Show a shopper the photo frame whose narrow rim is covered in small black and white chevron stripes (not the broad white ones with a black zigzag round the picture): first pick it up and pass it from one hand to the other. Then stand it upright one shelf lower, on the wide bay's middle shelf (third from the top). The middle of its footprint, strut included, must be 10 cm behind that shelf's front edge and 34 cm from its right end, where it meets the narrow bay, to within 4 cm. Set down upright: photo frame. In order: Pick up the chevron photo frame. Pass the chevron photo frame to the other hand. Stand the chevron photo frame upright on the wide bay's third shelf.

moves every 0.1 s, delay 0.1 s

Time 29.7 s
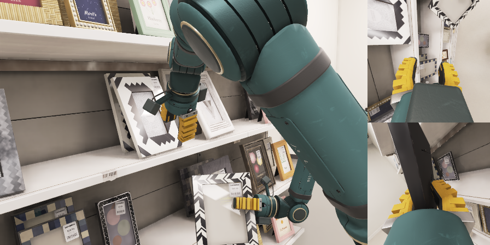C508 R539598505402483486481541589007e609526496 L496528447485579560553557438047e515486334

R483500515e489506500
R476500522e487510501
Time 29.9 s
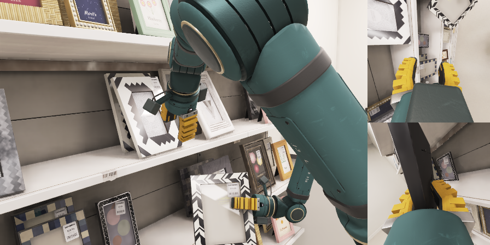C508 R537598507402483486481541589007e608527496 L497528447485579560553557438047e515486334

R470501528
R467501531
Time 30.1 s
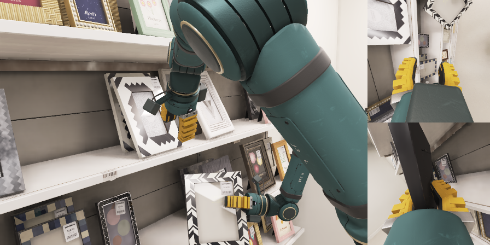C508 R531599512402483486480541589007e605529496 L497528447485579560553557438047e515486334

R467502532
R467501532
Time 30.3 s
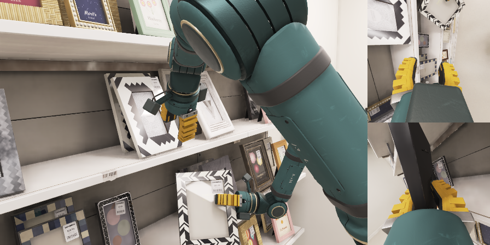C508 R524599518402483486480541589007e602532496 L497528447485579560553557438047e515486334

R466501532
R466501532
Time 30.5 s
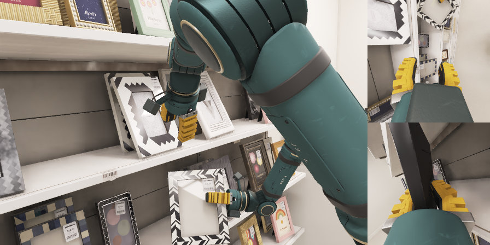C508 R517600524402483486480541589007e599537497 L497528447485579560553557438047e515486334

R466501532
R467501532
